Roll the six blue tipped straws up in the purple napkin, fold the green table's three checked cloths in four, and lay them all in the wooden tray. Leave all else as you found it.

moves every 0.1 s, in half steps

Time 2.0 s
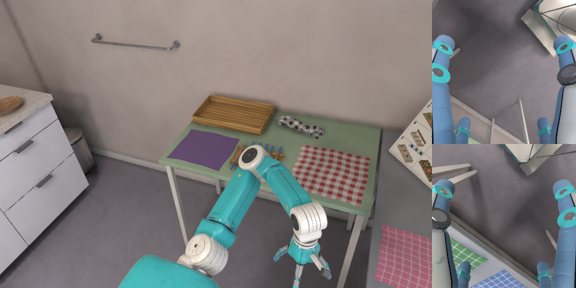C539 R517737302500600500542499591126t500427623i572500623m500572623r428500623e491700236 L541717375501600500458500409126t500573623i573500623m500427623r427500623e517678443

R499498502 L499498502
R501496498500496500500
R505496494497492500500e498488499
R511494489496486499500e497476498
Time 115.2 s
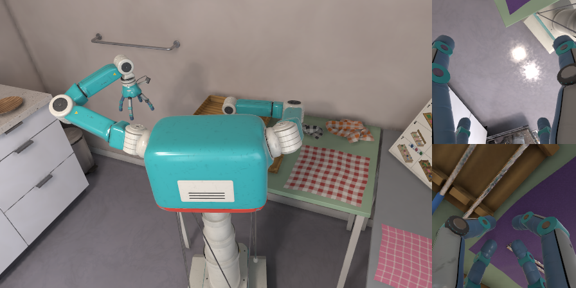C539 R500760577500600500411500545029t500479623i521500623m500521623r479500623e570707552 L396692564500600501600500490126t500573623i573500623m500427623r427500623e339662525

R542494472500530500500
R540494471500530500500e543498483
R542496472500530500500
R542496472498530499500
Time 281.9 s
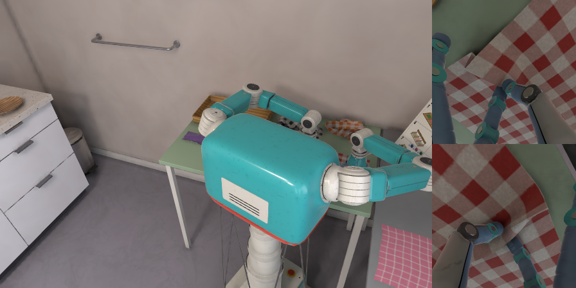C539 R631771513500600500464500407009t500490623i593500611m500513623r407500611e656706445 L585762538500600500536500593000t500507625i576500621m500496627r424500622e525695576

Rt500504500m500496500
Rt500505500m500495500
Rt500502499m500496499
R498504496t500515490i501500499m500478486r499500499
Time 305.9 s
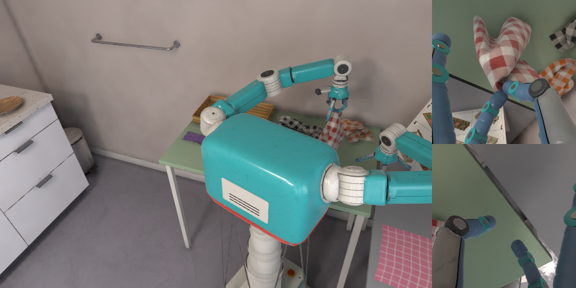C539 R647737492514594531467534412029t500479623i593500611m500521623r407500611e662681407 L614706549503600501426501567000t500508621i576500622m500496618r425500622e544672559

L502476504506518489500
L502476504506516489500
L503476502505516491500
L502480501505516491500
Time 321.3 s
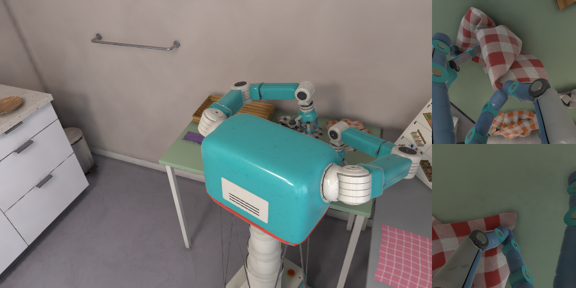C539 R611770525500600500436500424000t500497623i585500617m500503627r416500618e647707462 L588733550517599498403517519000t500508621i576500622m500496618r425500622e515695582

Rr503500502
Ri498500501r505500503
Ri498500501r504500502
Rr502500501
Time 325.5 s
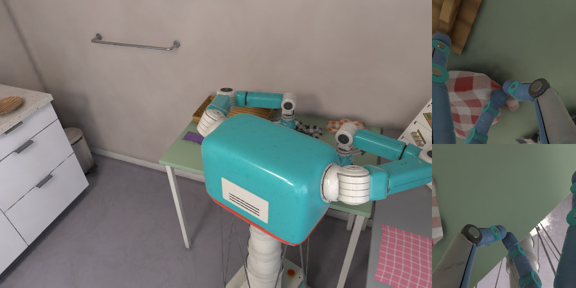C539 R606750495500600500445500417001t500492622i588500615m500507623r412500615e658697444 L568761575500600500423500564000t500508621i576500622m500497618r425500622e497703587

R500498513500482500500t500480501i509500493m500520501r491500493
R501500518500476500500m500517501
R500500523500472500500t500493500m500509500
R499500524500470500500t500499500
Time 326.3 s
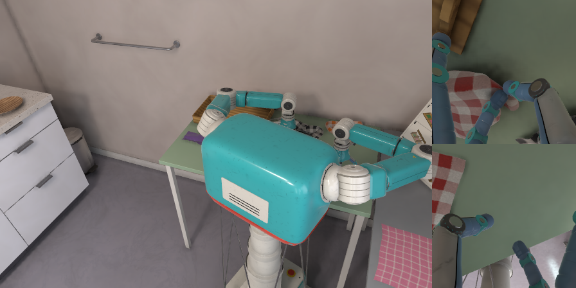C539 R607751505500600500484500401035t500476623i596500609m500524623r404500609e656697450 L568761575500600500423500564000t500508621i576500622m500497618r425500622e497703587

R500500526500470500500
R499500524500470500500t500501501m500499500
R500500523502470501500
R500500523502470501500t500501500
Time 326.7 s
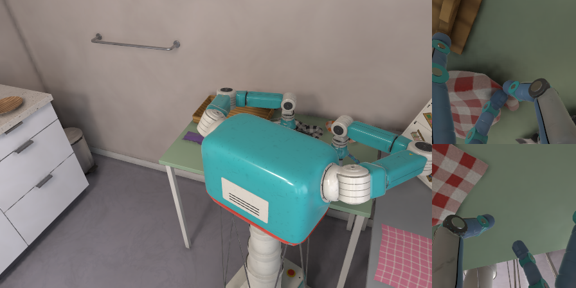C539 R608752511499600500507500400033t500477623i596500609m500523623r404500609e654696454 L568761575500600500423500564000t500508621i576500622m500497618r425500622e497703587

R500500523500470500500
R500500523500470500500
R500500523501470498500
R500502523501470498500
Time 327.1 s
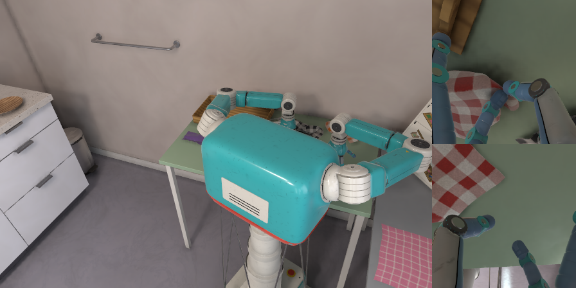C539 R608753516500600500530500405032t500477623i596500609m500523623r404500609e652696458 L568761575500600500423500564000t500508621i576500622m500497618r425500622e497703587

R499502524500470500500
R499502524500470500500
R500504523500470500500
R500506520500474500500e492482517
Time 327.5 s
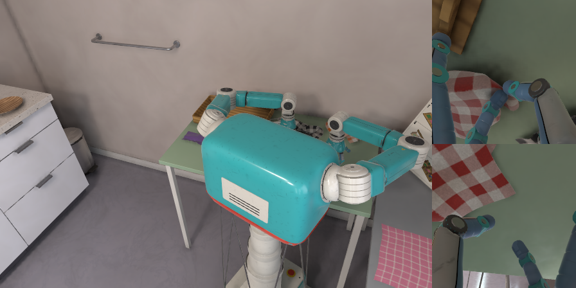C539 R608754521500600499551499414032t500477623i596500609m500523623r404500609e650696462 L568761575500600500423500564000t500508621i576500622m500497618r425500622e497703587

R500504513500484500500e496448515
Re498452509
hold
hold
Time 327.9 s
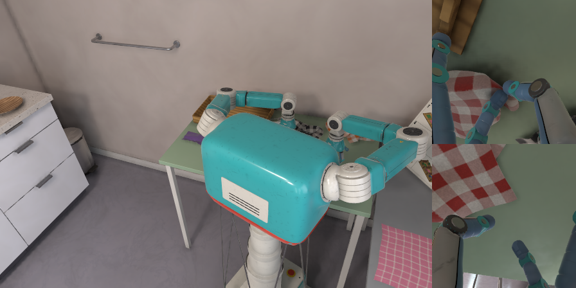C539 R608755523500600499555499417032t500477623i596500609m500523623r404500609e649688464 L568761575500600500423500564000t500508621i576500622m500497618r425500622e497703587

hold
hold
R499504504500502500500
R500510513500506500500
R500518520500510500500
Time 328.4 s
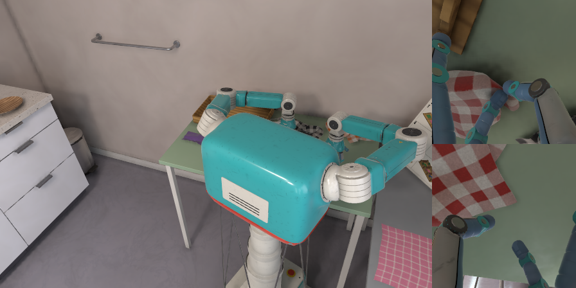C539 R608756523500600499554499416032t500477623i596500609m500523623r404500609e648689465 L568761575500600500423500564000t500508621i576500622m500497618r425500622e497703587

R498522526503512500500
R500528530503514500500
R498532532500514500500
R498534522500510500500
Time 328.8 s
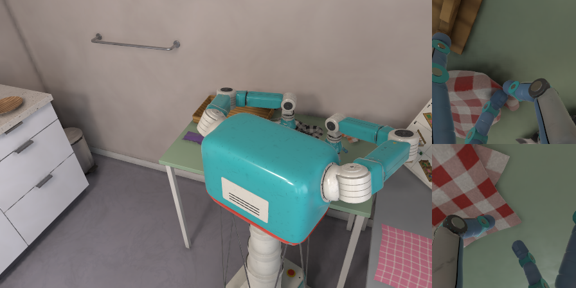C539 R608763531500600500545500410032t500477623i596500609m500523623r404500609e644694469 L568761575500600500423500564000t500508621i576500622m500497618r425500622e497703587

R500532510
R502526501501502498500
R498518499
R498510499
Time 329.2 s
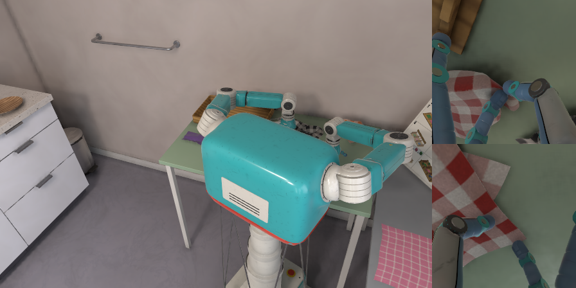C539 R608769532500600500542500409032t500477623i596500609m500523623r404500609e643698470 L568761575500600500423500564000t500508621i576500622m500497618r425500622e497703587

R498502499
hold
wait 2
R498500499
R498502499
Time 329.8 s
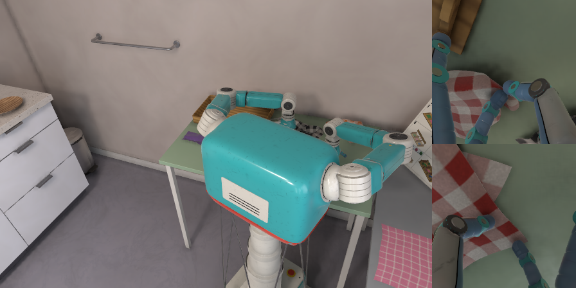C539 R608770532500600500542500409032t500477623i596500609m500523623r404500609e643698471 L568761575500600500423500564000t500508621i576500622m500497618r425500622e497703587

R498504499
R501504498
R500504497
hold
Rt500499501
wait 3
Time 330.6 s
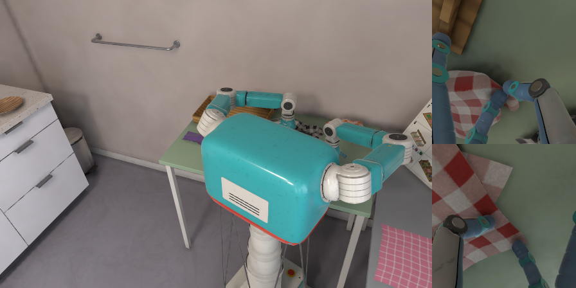C539 R608770532500600501542500409031t500478623i596500609m500523623r404500609e643699470 L568761575500600500423500564000t500508621i576500622m500497618r425500622e497703587

hold
Rt500504500m500495500
hold
R500502497t500504500m500495500
Rt500504500m500495500
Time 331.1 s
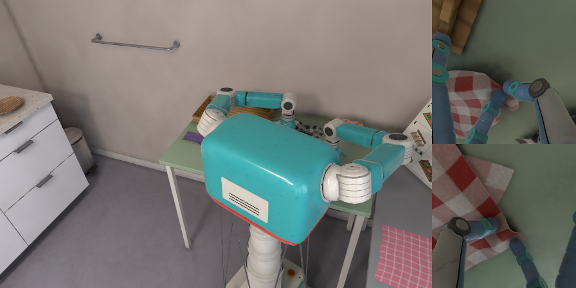C539 R608771532500600500542500409022t500482623i596500609m500518623r404500609e643699470 L568761575500600500423500564000t500508621i576500622m500497618r425500622e497703587

Rt500504500m500495500
Rt500504500m500495500
R501504498t500504500m500496500
Rt500504500m500496500
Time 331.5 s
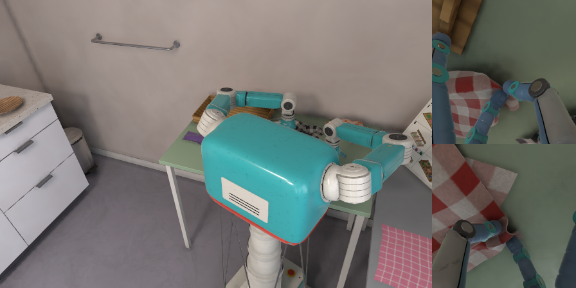C539 R608771532500600500542500409012t500487623i596500609m500512623r404500609e642699471 L568761575500600500423500564000t500508621i576500622m500497618r425500622e497703587

R500502497t500504501m500496501
Rt500499500m500496500
Rm500494500
Rt500508496m500489494
Rt500522488i496500503m500473480r504500503
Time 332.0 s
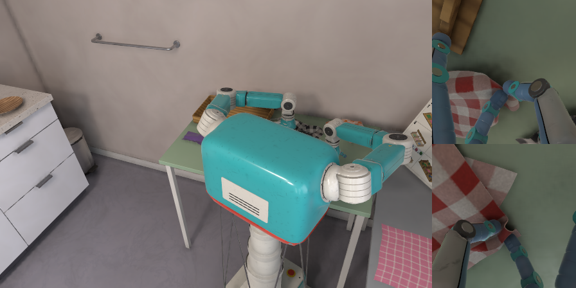C539 R608770532500600500542500409009t500486623i596500609m500509623r404500609e643699471 L568761575500600500423500564000t500508621i576500622m500497618r425500622e497703587

Rt500531477i495500504m500463463r505500504
Rt500528476i495500504m500466462r505500504
Ri495500504r505500504
Ri495500504r505500504
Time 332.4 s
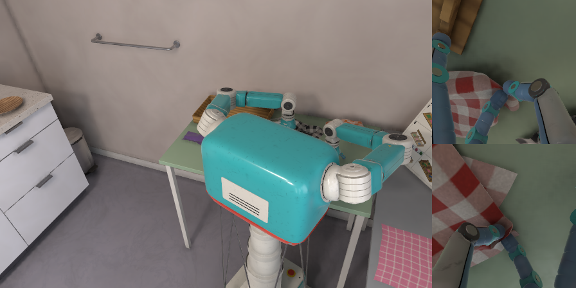C539 R608771532500600500542500409000t500492621i590500613m500504620r410500613e642699471 L568761575500600500423500564000t500508621i576500622m500497618r425500622e497703587

R501502498i494500504r506500504
Ri494500504r506500504
R500502497i494500504r506500503
Ri494500503r506500503
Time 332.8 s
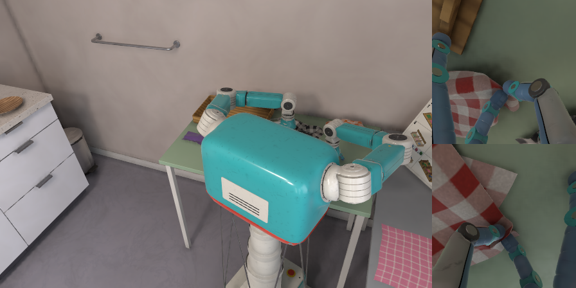C539 R608771532500600500542500409000t500492621i584500618m500504620r416500618e642699471 L568761575500600500423500564000t500508621i576500622m500497618r425500622e497703587

Ri494500503r506500503
hold
Ri496500502r504500502
Rr504500502
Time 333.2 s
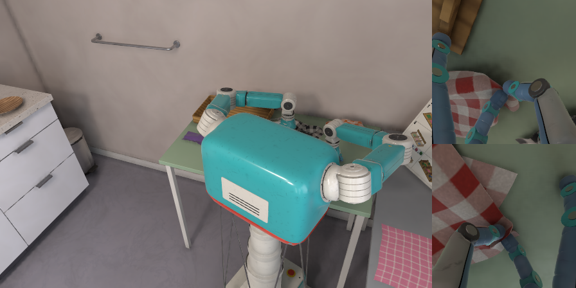C539 R608771532500600500542500409000t500492621i577500621m500504620r422500621e643699470 L568761575500600500423500564000t500508621i576500622m500497618r425500622e497703587

hold
hold
hold
R501496496 L496494502t500473477
R501486493500502500500 L494488505t500480484i504500498m500524479r495500498
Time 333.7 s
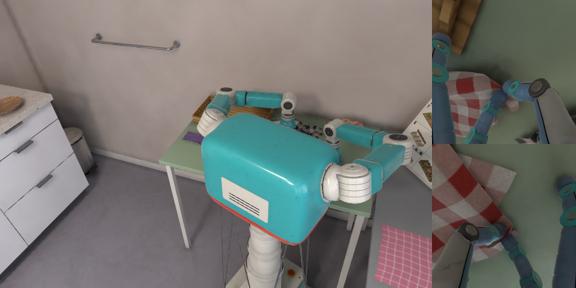C539 R608771532500600500542500409000t500492621i576500622m500504620r424500622e643699470 L568760575500600500423500564000t500508621i576500622m500497618r425500622e496703587

R499474492500504500500 L495478504500498500500t500497496i512500493m500503496r488500494
R497462488500506500500i499500500 L496470499t500512501i515500490m500484504r485500490
R497456485500508500500 L496466499500496500500t500515502i511500493m500479505r488500491
R499454484500508500500 L497462498500494500500t500516503i509500493m500478505
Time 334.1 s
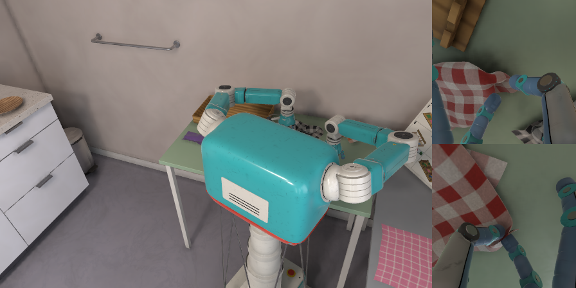C539 R608763529500600500538500407000t500492621i575500622m500504620r425500622e645695468 L567754576500600500422500562024t500520622i590500613m500482622r412500615e496700588

R499456482500508500500 L502464494500494500500t500507502i506500495m500490503r495500496
R498460476500510500500 L506468492500492500500t500501501i505500496m500497501r495500496
R497470468497512500500 L511476489500490500500m500501500
R498480460498512499500 L514482485500488500500
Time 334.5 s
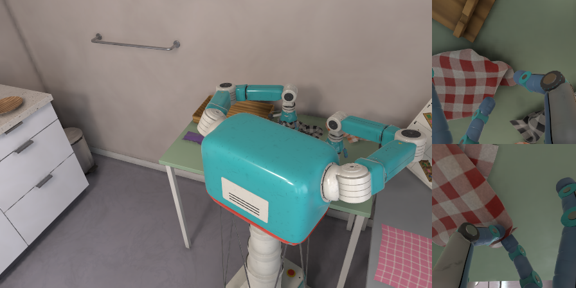C539 R608756523500600500530500405000t500492621i575500622m500504620r425500622e648691465 L569749574500600500418500557034t500523624i596500609m500476623r409500613e497698588

R499486456500514500500 L517484485500488500500r497500497
R498488453500516500500 L519484485500488500500r497500497
R498490450500516500500 L519484485500486500500
R498490450500516500500 L519486485500486500500
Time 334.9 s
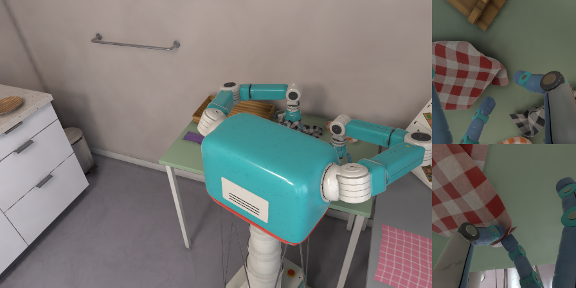C539 R608754513500600500519500402000t500492621i575500622m500504620r425500622e653689458 L573746571500600500412500548033t500523624i596500608m500476623r409500613e502697587

R500490452500516500500 L518486486502486501500
R500490452500516500500 L519486485500486500500
R497490452499514502500 L519486485501488498500
R497490452497514500500 L519484485501488498500
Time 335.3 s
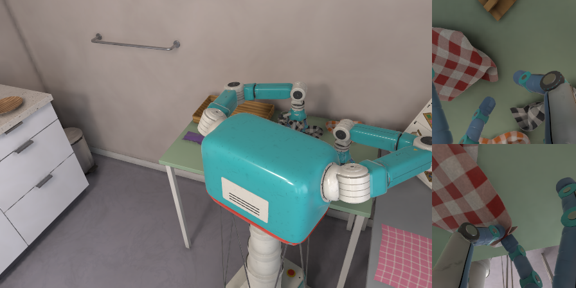C539 R607752503500600500507500400000t500492621i575500622m500504620r425500622e656688451 L578743567500600500408500539033t500523624i596500608m500476623r409500613e507696585

R498490450498516499500 L519484485500486500500e521486496
R498490450500516500500 L519486485500486500500e522488494
R499490456500514500500 L517486485500488500500
R498490463500512500500m500466463 L514486488500490500500
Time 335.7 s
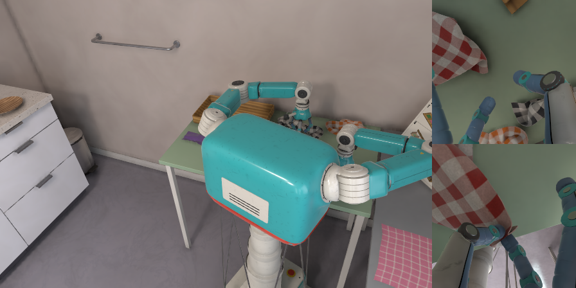C539 R607750493500600500496500400000t500492621i575500622m500504620r425500622e659687444 L582741564500600500405500530033t500523624i596500608m500476623r409500613e512694584

R498492470500510500500 L510490490500492500500
R497494478500508500500 L509492492500494500500
R498496486
hold
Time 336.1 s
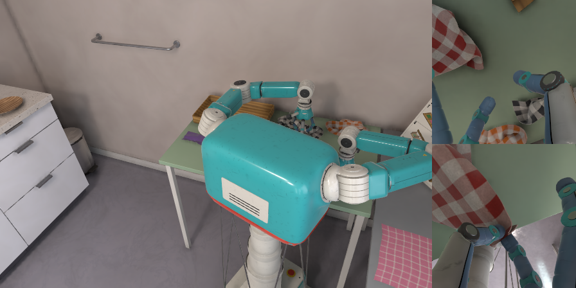C539 R607750489500600500491500400000t500492621i575500622m500504620r425500622e660687440 L583740563500600500404500526033t500523624i596500608m500476623r409500613e514693583

hold
hold
R499490504500502500500 L497496498500504497500
R503482510503502500500 L495492496501510493500
R503472515504504498500 L492490494501516488500
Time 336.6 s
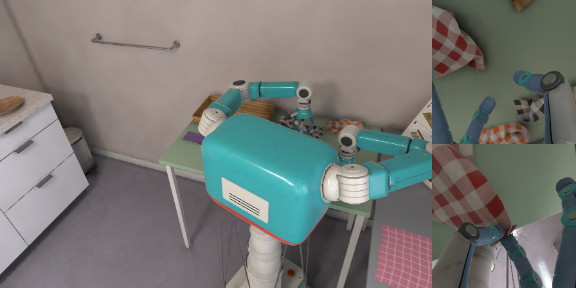C539 R607749490500600500491500400000t500492621i575500622m500504620r425500622e660686441 L583739563501600500404501528033t500523624i596500608m500476623r409500613e513693583

R505466519504506498500 L492488491501522486500
R504460524507506498500 L491488488499526484500
R506456525507506498500 L490488490501526483500
R508454526507508498500e497468508 L490486490501528483500
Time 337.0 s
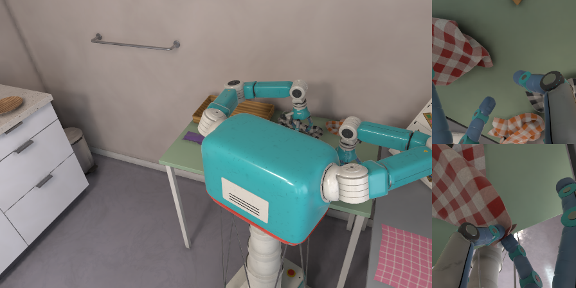C539 R608741494501600505487505401000t500492621i575500622m500504620r425500622e660681442 L582738561512599499411511544033t500523624i596500608m500476623r409500613e507694586

R508454526507508498500 L490484490499528482500
R506456525507508498500 L490486490499528482500
R506456525507508498500 L490488490501528483500
R506454528508506496500 L490486490501528483500
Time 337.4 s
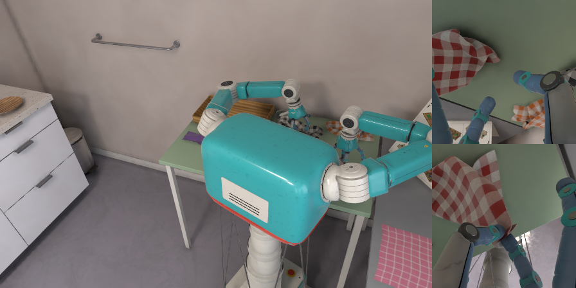C539 R610732500503600509481510402000t500492621i575500622m500504620r425500622e659675443 L580735559525597495425523562033t500523624i596500608m500477623r409500613e499695588

R506456525507506498500 L490484490499528482500
R506454525507506498500 L490486490499528482500
R507454523508506496500 L490486490502528481500
R505452519511506496500 L490488490502528481500
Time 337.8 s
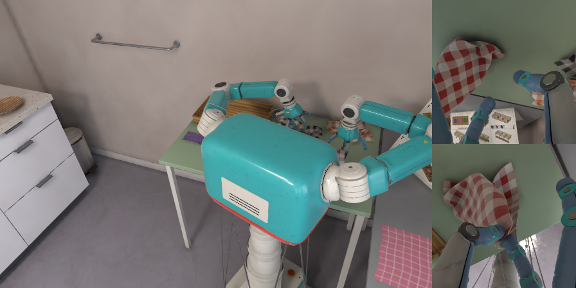C539 R612721507507599515476516404000t500492621i575500622m500504620r425500622e658670445 L578732557538592487447533578033t500523624i596500608m500477623r409500613e492697589

R505450516512506497500 L492486491499528482500
R505450514514506495500 L492488491502526481500
R504450511514506495500 L492492491504524478500
R504448511515504494500 L493494489506520476500
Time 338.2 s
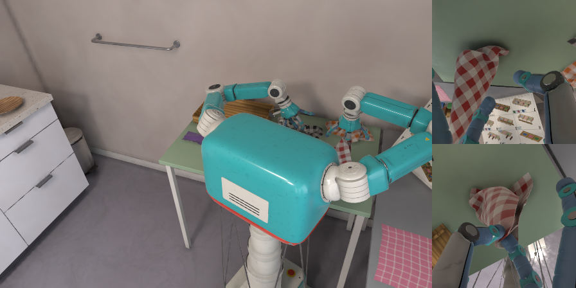C539 R614712510510597523473525407000t500492621i575500622m500504620r425500622e657665444 L577730555546587481466537586033t500523624i596500608m500477623r409500613e485700589

R504448511516504495500 L496496489510518475500
R505448509516504495500 L497498490511518473500
R504448508515504497500 L497498490511518473500
R503448510515504497500 L497500490511518473500
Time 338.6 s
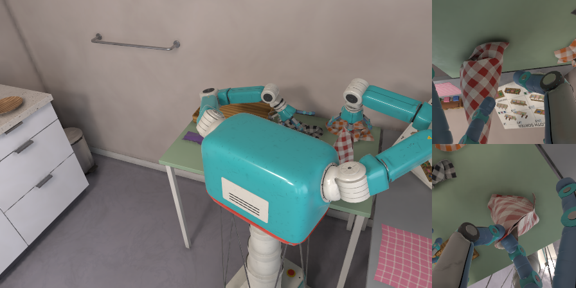C539 R615699513515592535471538412000t500492621i575500622m500504620r425500622e656660442 L577730553561576478489535593033t500523624i596500608m500477623r409500613e477704588

R504450511516504495500e493474489 L496500492511516473500
R504450511515504494500 L496498492511516473500
R504448511515504494500 L497498490511516473500
R504448511516504495500 L497498490510516475500
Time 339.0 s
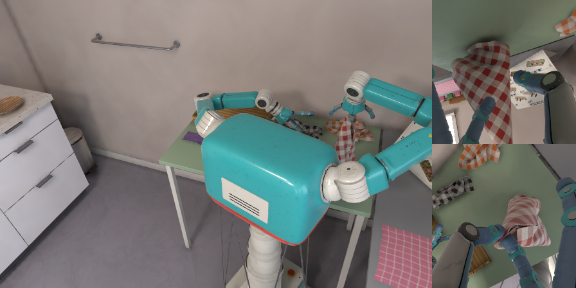C539 R616689516520587545470549418000t500492621i575500622m500504620r425500622e655655440 L577730552573564475508528596033t500523624i596500608m500477623r409500613e470708587

R504448508515504497500 L497498490510518475500
R504448508515504497500 L496498492511518473500
R504450511516504495500 L498498493511516473500
R504448511516504495500 L499500492511516473500
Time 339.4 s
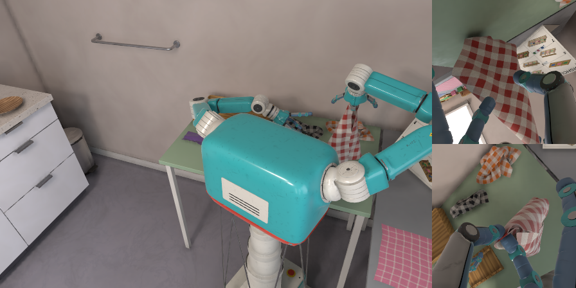C539 R618678519524580555470560426000t500492621i575500622m500504620r425500622e654651438 L576729550580551469526517595033t500523624i596500608m500477623r409500613e464712584

R504450511515504494500 L499500492511516473500
R503454510514504495500 L498500493511516476500
R501458508512504497500 L498498493509514479500
R502466507510502497500 L498498493506510482500
